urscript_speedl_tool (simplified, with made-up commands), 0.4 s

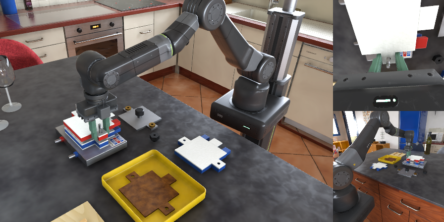R -188 551 736, 0 100 0, 74 0 67, 32. Base. Camera 628, 2 53 85, 100 -4 0

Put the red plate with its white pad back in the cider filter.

speedl(in_tool([0.002, 0.000, 0.022, 0.00, 0.00, 0.00]), a=5)
rq_move(255)
set_base([0.000, 0.000, 0.000])
